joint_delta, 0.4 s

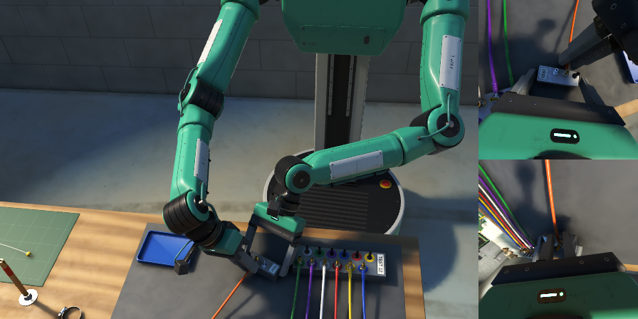R joints 64 12 -40 40 -107 88 -146, 788 -131 889, -5 55 -84, -34 -80 -50, 18. L joints 59 3 -68 69 -152 63 42, 759 -101 876, 61 -23 -76, -36 -93 0, 92. Torso joints 655. Camera 1364 71 1812, -68 -23 -70, -23 97 -9

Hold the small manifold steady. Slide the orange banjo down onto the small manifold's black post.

R500499500498500498500500 L500499500496500498498480
